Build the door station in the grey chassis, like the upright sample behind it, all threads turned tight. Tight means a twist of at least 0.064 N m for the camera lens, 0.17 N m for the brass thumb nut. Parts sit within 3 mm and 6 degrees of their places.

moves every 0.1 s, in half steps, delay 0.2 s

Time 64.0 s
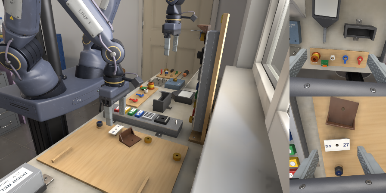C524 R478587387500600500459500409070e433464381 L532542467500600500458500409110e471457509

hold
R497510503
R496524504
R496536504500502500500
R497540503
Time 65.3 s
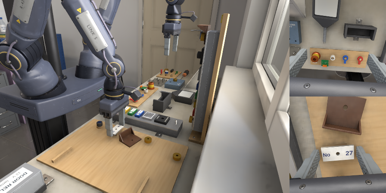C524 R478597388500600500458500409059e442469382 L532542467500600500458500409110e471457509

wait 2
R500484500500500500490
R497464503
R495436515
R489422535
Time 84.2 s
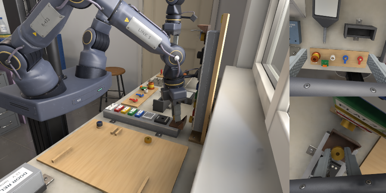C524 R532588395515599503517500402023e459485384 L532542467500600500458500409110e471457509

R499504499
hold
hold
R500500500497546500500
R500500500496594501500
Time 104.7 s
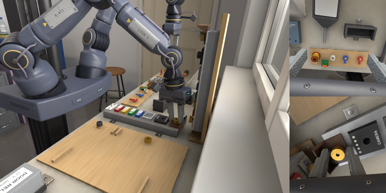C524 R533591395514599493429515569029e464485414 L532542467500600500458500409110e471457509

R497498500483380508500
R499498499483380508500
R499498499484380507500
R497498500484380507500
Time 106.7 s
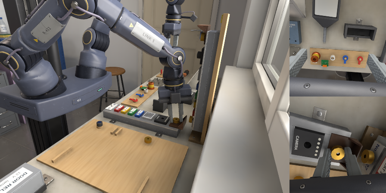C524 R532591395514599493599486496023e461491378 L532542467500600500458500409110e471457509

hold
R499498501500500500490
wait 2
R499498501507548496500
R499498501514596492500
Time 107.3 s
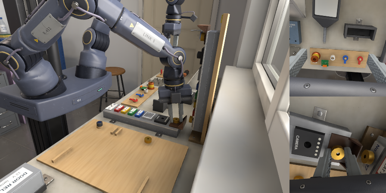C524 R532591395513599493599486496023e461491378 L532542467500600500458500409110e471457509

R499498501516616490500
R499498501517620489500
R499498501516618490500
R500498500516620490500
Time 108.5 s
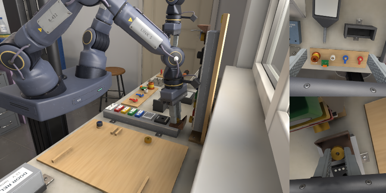C524 R532591395513599493432504427022e462484398 L532542467500600500458500409110e471457509

R499500499517618489500
R499500499517620489500
R499500499517618489500
R499500499516610490510e502506528
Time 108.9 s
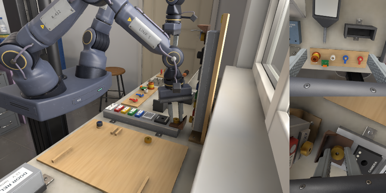C524 R532591395513599493401514505023e463484407 L532542467500600500458500409110e471457509

R499500499510574493506
R499500499503526497500
R497500500493460501500
R497500500487408504500
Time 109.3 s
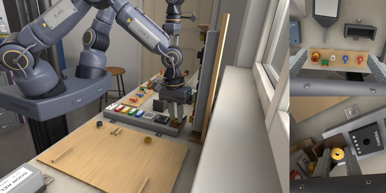C524 R533591395514599494431514571031e463485413 L532542467500600500458500409110e471457509

R499498499484386507500
R499498499483380508500
R497496500483380508500
R497498500483380508500
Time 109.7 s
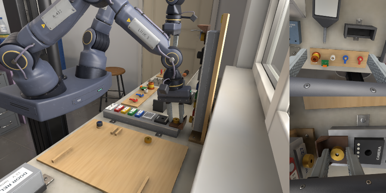C524 R533591395514599494405515527029e463484408 L532542467500600500458500409110e471457509

R499498499484382507500
R499498499484382507500
R497498500483380508500
R497498500481380507500
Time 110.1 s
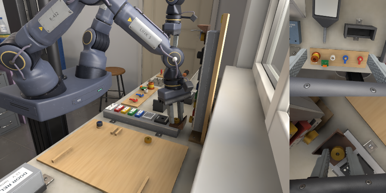C524 R533591395514599494417508445029e462484400 L532542467500600500458500409110e471457509

R497498500483382508500
R497498500483382508500
R500500500483380508500
R499500499483378508500
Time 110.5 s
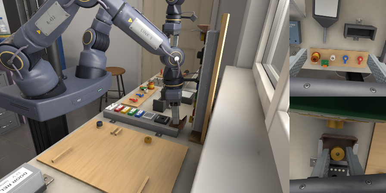C524 R532591395514599493488495401029e462485392 L532542467500600500458500409110e471457509

R497498500483382508500
R497498500483380508500
R497498500484382507500
R499500499484390507487
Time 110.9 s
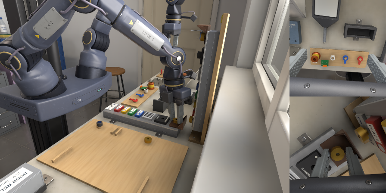C524 R533591395514599493567486428029e461488384 L532542467500600500458500409110e471457509

R497498500490424504500
R499498501496466501500
hold
hold
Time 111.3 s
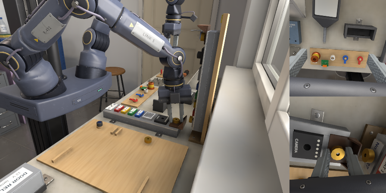C524 R532591395514599494599486493024e461491379 L532542467500600500458500409110e471457509

hold
R499498501500502500490
hold
hold
R499498501506540494500
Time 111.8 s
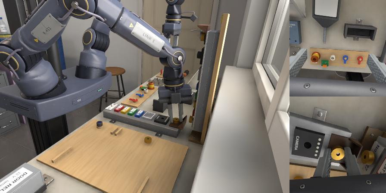C524 R532591395514599494599486496023e461491379 L532542467500600500458500409110e471457509

R499498501511582492500
R499500501514602492500
R500500500514602492500
R500500500514602492500
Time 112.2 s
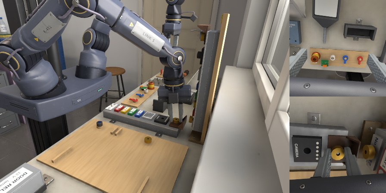C524 R532591395514599493593485468023e461489381 L532542467500600500458500409110e471457509

R500500500516606490500
R500500500516606490500e502492523
R500500500514604492500
R500500500514606492500
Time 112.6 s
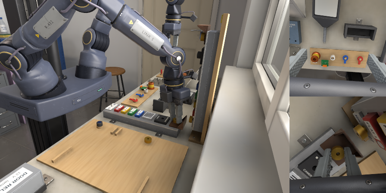C524 R532591395514599494546488412023e461487387 L532542467500600500458500409110e471457509

R500500500514604492500
R500500500516604493500
R500500500516598493500
R500498500513582493500
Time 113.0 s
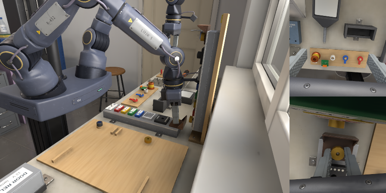C524 R532591395514599493472497404022e462485393 L532542467500600500458500409110e471457509

R500498500510562493500
R499498499509554495500
R499498499509550495500
R499498499509548495500
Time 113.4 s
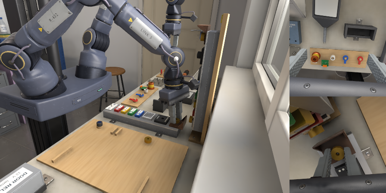C524 R532591395513599493423506437022e463484399 L532542467500600500458500409110e471457509

R499498499507550493500
R499500499507550493500
R499500499507550493500
R499500499507550493500
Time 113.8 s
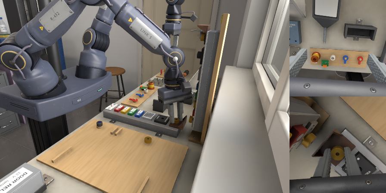C524 R532591395513599493406510468022e463484403 L532542467500600500458500409110e471457509

R499500499509550495500
R500500500506538494500
R497498500497490500500
hold
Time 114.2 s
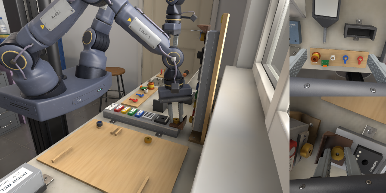C524 R532591395513599493401514504023e463484406 L532542467500600500458500409110e471457509

hold
hold
hold
R497500500500498500510
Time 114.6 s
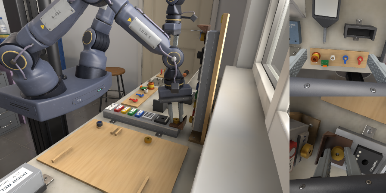C524 R532591395513599493401513500023e463484406 L532542467500600500458500409110e471457509

hold
hold
hold
R499494499
R497478500
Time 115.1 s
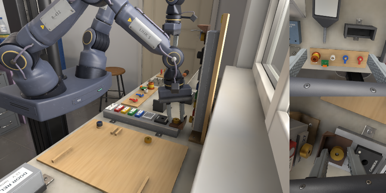C524 R532591395513599493401513500033e463484406 L532542467500600500458500409110e471457509

R492460500500492500503
R482450495500464500500
R475452491501436501500
R471464484501418504500
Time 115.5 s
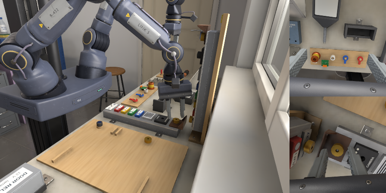C524 R531586395513599494401513495036e461482405 L532542467500600500458500409110e471457509

R469480482501410504500
R469494480500408506500
R472496480499408504500
R469498480499406504500
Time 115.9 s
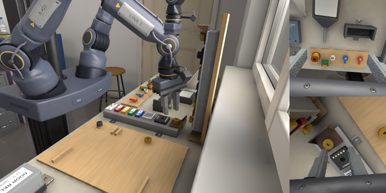C524 R526580392512599502421511440036e455476394 L532542467500600500458500409110e471457509

R469498480497406503500
R469500477497406503500
R471500478496408504500
R471498478494408503500
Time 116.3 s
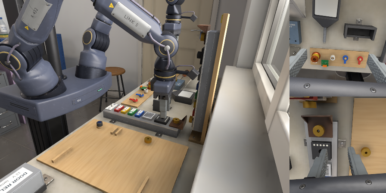C524 R520579387506600506475508403036e451477382 L532542467500600500458500409110e471457509

R471498478496408501500
R471498475496406501500
R471500475494406500500
R472502477496406499500
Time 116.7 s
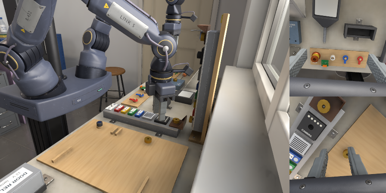C524 R514579382500600505540505409036e449478374 L532542467500600500458500409110e471457509

R472506477496408499500
R474518475496412499500
R478528480497424497500
R486534488499452499500
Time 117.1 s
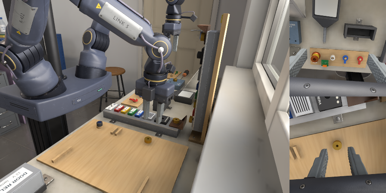C524 R509581377498600501589502454036e445479368 L532542467500600500458500409110e471457509

R493530498499480499500
R497518500499496499500
hold
hold
